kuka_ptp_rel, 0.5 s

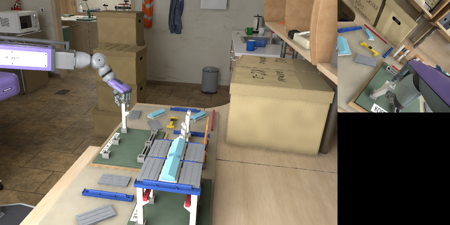R joints -37 83 58 -21 -53 39, 583 349 173, -2 1 -100, 99 11 -2, 10, tips 15 27 121, 15 68 123, 7 35 81, -8 30 73, -18 30 65. Torso joints 694. Base. Camera 1170 -822 673, -27 88 -38, 95 30 2

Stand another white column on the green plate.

PTP_REL {A1 3.03, A2 5.98, A3 42.6, A4 0.87, A5 -5.59, A6 -6.23}
GRIP(13.3)
SET_thumb({thumb_x -0.1, thumb_y -1.4, thumb_z 1.0})
SET_index({index_x 0.0, index_y 2.4, index_z -0.2})
SET_middle({middle_x -1.0, middle_y 1.4, middle_z 4.4})
SET_ring({ring_x -0.5, ring_y 0.8, ring_z 1.8})
SET_little({little_x -0.4, little_y 1.0, little_z 1.6})
